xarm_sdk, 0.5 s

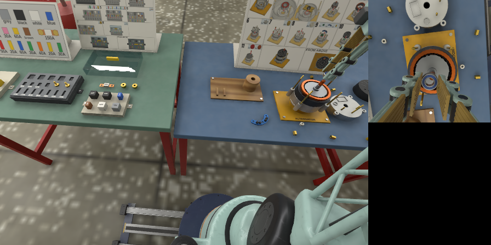R 583 -312 1014, 1 1 -100, -96 27 -1, 30. Base. Camera 48 215 1443, 53 3 -85, 7 -100 0
arm.set_servo_cartesian([582.7, -312.0, 1013.6, -179.5, 0.9, -105.6])
arm.set_gripper_position(146)
base.move(0.0, 0.0, 0.0)

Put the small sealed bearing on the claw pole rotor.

arm.set_servo_cartesian([576.3, -312.7, 1002.8, -180.0, 0.6, -105.4])
arm.set_gripper_position(98)
